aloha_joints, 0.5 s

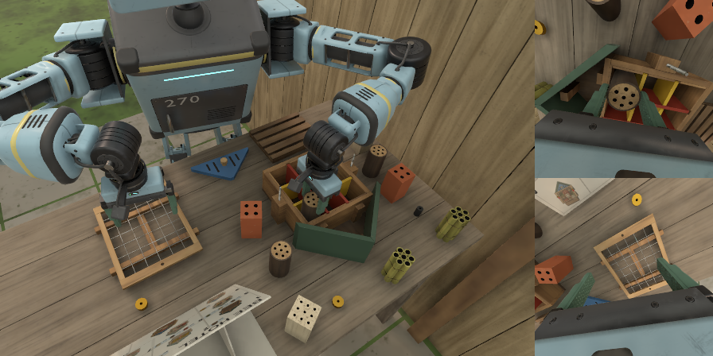R joints 130 45 -95 117 101 -90 72, 437 -182 1000, 0 0 -100, 0 -100 0, 110. L joints 127 47 -105 114 94 -81 -10, 459 212 930, 0 0 -100, -97 -24 0, 53. Torso joints 413. Base. Camera 916 -66 1651, -60 20 -77, 29 96 2
[2.215, 0.823, -1.829, 1.993, 1.639, -1.412, -0.182, 0.48, 2.265, 0.779, -1.660, 2.037, 1.761, -1.567, 1.250, 1.00, 0.413, 0.000, 0.000, 0.000]

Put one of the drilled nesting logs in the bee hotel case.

[2.168, 0.819, -1.846, 1.989, 1.590, -1.376, -0.176, 0.39, 2.264, 0.779, -1.661, 2.036, 1.761, -1.567, 1.249, 1.00, 0.413, 0.000, 0.000, 0.000]
